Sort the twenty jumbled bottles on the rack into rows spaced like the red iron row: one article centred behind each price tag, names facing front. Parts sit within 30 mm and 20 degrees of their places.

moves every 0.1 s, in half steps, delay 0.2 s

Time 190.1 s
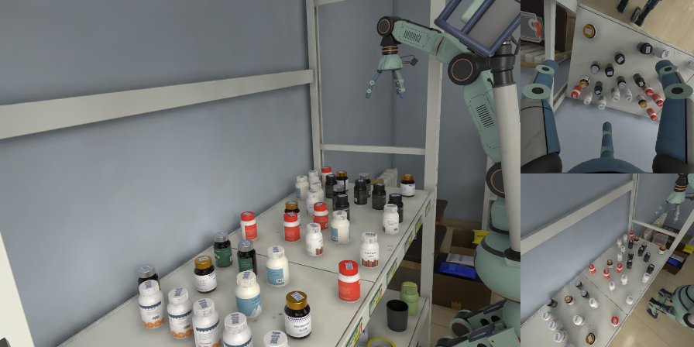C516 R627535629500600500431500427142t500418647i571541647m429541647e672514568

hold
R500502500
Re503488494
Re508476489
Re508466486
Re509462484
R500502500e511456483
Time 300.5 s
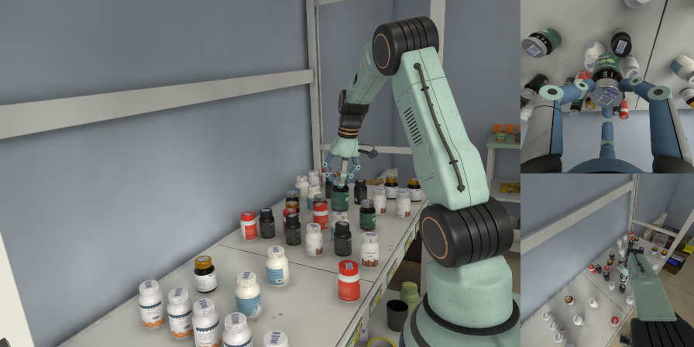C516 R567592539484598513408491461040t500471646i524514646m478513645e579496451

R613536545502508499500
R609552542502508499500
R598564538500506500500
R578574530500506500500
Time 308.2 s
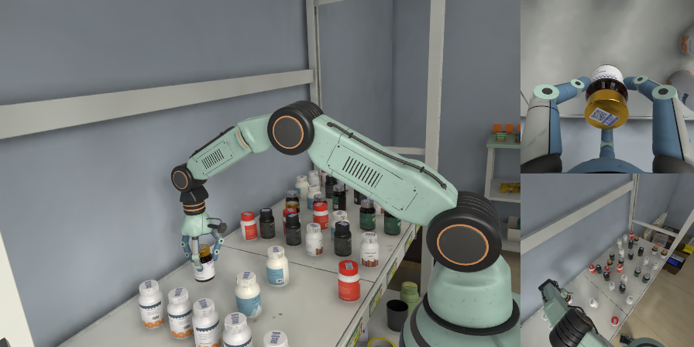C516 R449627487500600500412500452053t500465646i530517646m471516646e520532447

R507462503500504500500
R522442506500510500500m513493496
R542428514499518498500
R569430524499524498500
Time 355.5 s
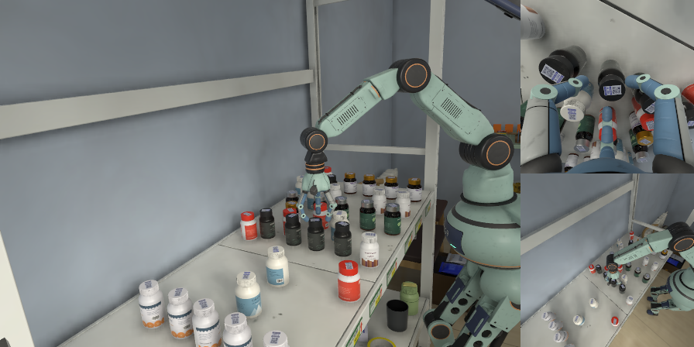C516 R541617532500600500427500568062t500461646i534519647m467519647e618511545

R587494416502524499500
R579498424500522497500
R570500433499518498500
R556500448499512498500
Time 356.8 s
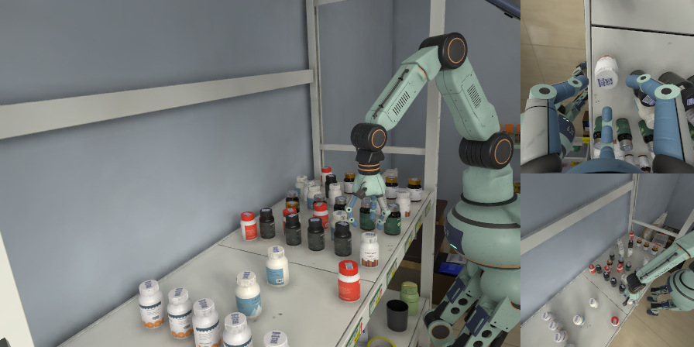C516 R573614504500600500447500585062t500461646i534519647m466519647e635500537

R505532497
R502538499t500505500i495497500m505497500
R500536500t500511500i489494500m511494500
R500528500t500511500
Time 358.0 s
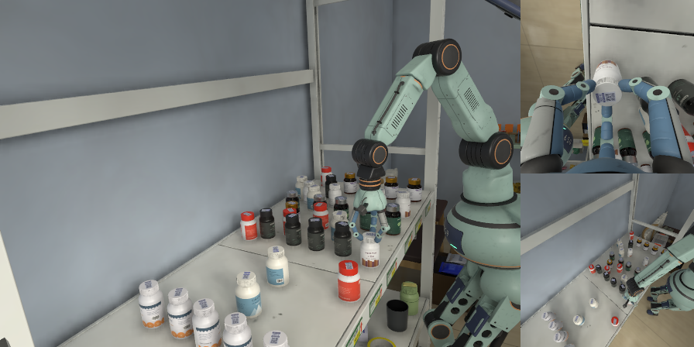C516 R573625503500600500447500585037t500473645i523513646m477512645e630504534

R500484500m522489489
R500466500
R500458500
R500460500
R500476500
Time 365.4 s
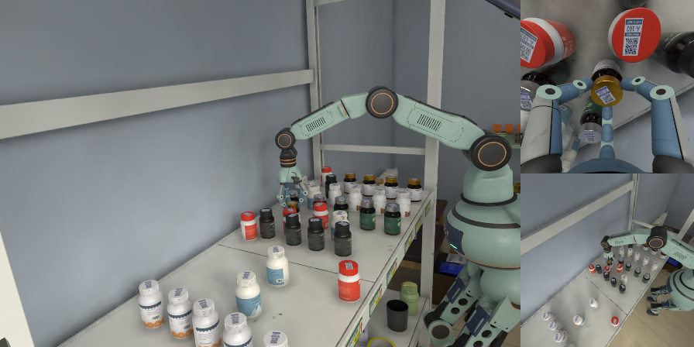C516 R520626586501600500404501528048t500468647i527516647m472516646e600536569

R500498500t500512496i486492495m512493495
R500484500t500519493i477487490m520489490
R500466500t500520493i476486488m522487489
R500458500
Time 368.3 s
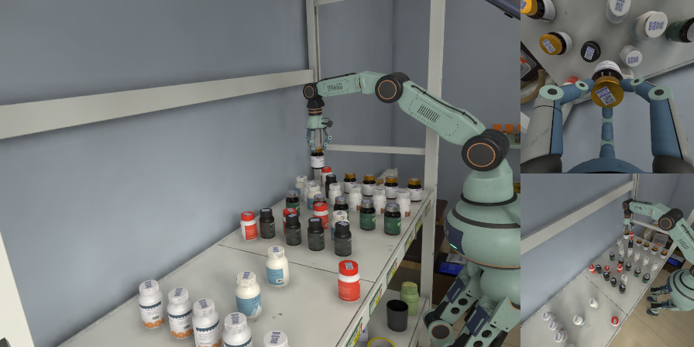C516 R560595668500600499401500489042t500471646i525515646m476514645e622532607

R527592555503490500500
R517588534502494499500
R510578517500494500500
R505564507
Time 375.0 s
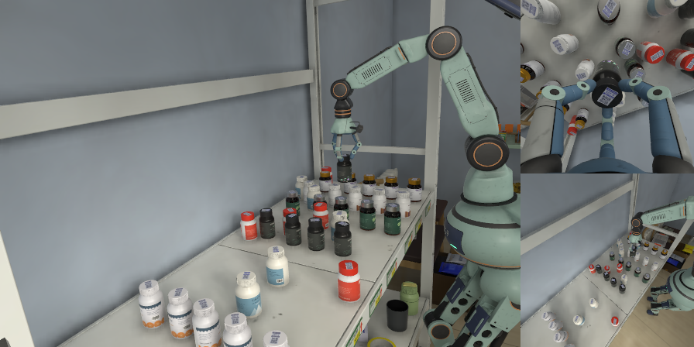C516 R574587586500600501400500508039t500473646i523513646m475514646e650492561

R503504370498516501500
R503508370497516500500
R502514368497514500500
R501522370498514501500
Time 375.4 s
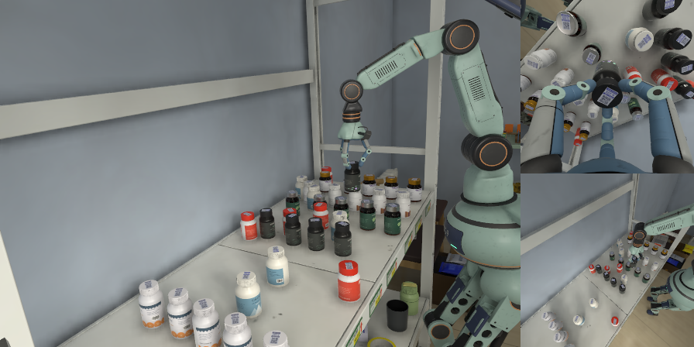C516 R576588558500600501402500519039t500473646i523513646m475514646e655490555

R501534374497514500500
R502546378497512500500
R502562386498512501500
R502574396498512501500
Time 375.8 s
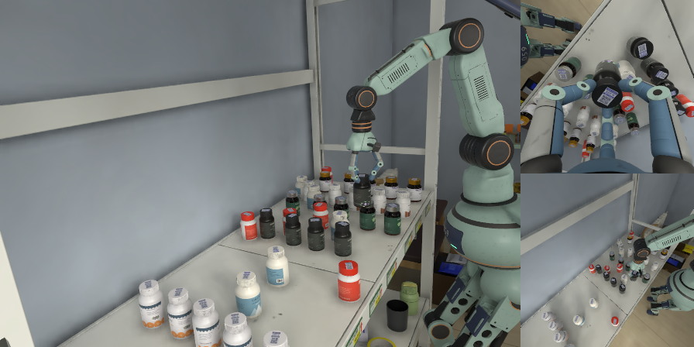C516 R577593533500600501404500528039t500473646i523513646m475514646e651492549

R501584418497510500500
R501588443497508500500
R500578468
R500566483498504501500
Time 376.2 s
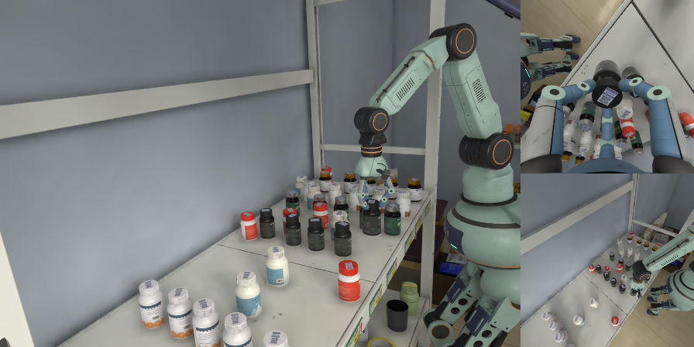C516 R578612512500600501407500537039t500473646i523513646m475514646e640497541

R501548494
R502534499
R500522500
R498512501
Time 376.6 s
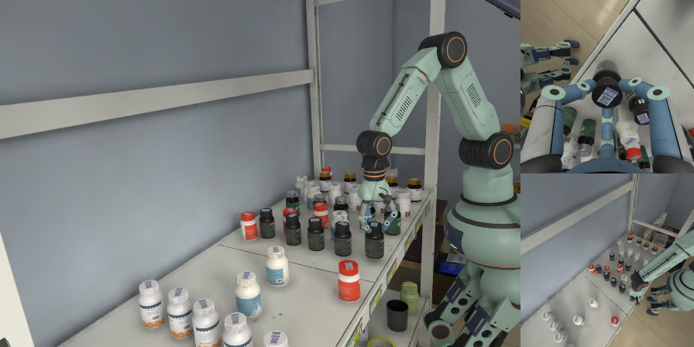C516 R578623510500600500408500538039t500473646i523513646m475514646e634501538

hold
R500502500
hold
hold
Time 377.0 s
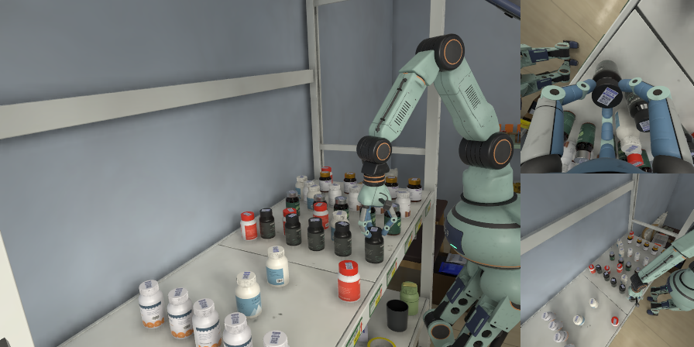C516 R578625510500600500408500538041t500472646i524514646m475515646e633501537

R500500500t500509497i489495496m512492495
Rt500503499i496498499m504497499
R500500500t500499500i501500500m499500500
R500498500t500497500i503501500m497502500
R500488500t500495500i504502500m496502500
R500472500t500489500i509506500m491505500
R502450499t500491500i508505500m494504500
R503428498t500495500i505503500m496502500
R508404494t500490500i510506500m491505500
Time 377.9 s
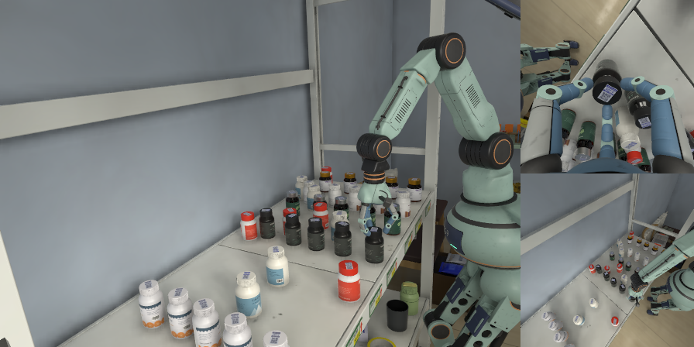C516 R578620510500600500408500538056t500464646i530517646m468518647e637499539

R516384488
R533384477
R552402466
R568438454
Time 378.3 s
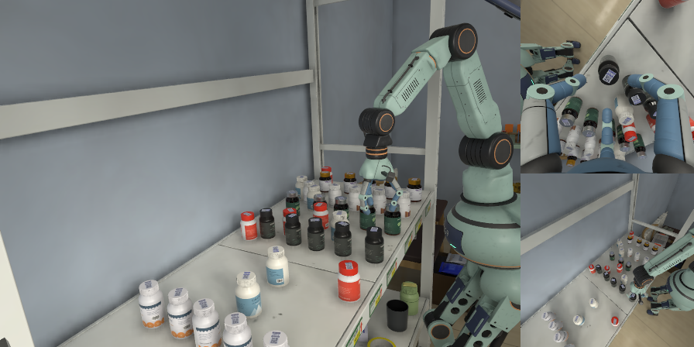C516 R581598508499600500408500538076t500454646i540523646m460523647e650492544

R575474449
R565494454
R549500465
R529502479
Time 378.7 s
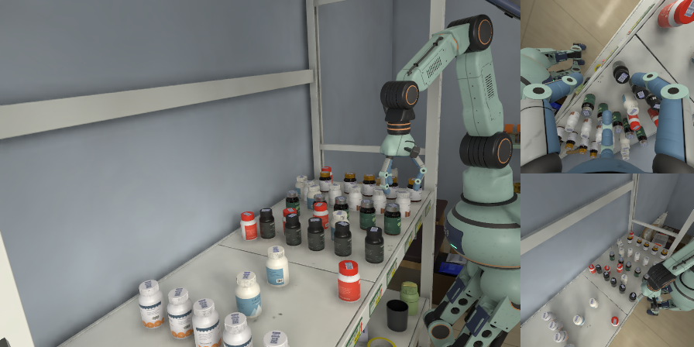C516 R598587497499600500408499538080t500452646i541524646m459524647e660489547

R515500490
R505500497
hold
hold
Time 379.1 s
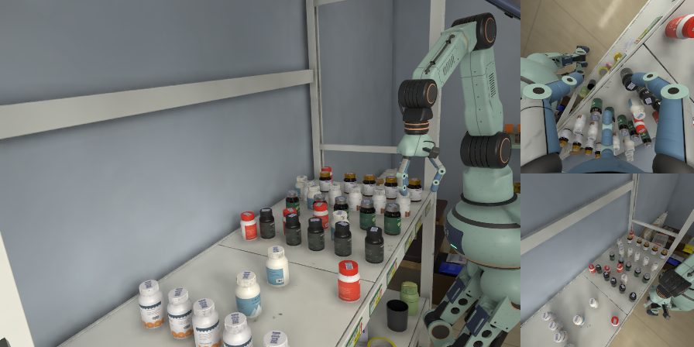C516 R602587495500600500408500538080t500452646i541524646m459524647e662489547

hold
hold
hold
hold
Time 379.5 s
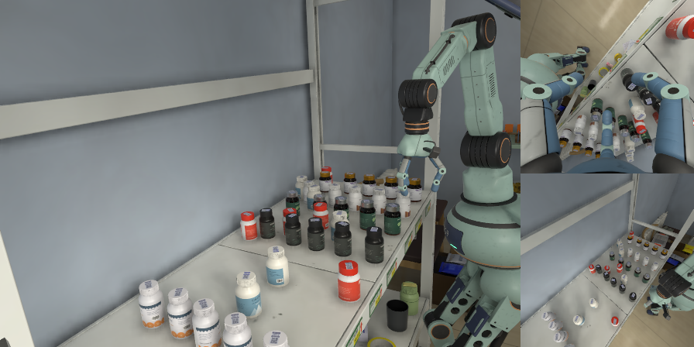C516 R602587495500600500408500538080t500452646i541524646m459524647e662489547

hold
hold
hold
hold
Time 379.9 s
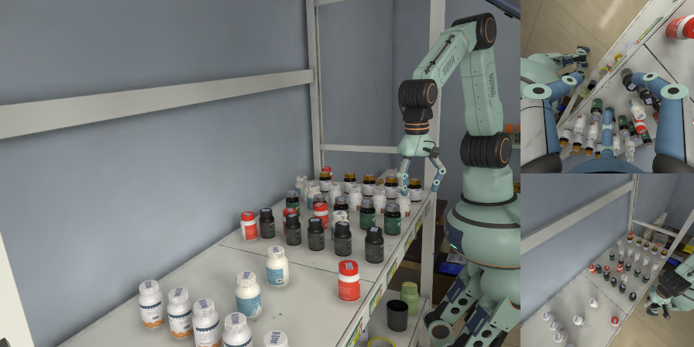C516 R602587495500600500408500538080t500452646i541524646m459524647e662489547

done
